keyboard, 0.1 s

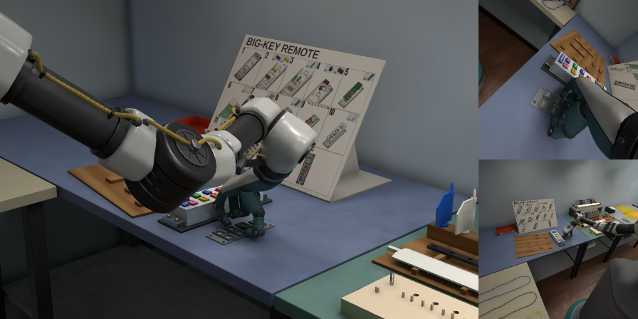R -5 584 1324, -3 100 -3, -67 0 74, 28, tips 17 18 107, 16 77 108, 6 45 62, -10 42 56, -22 42 51. Base. Camera 582, 0 32 95, 100 1 0

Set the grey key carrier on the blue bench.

> x15 thumb 0 -1 1 ring 0 1 -1
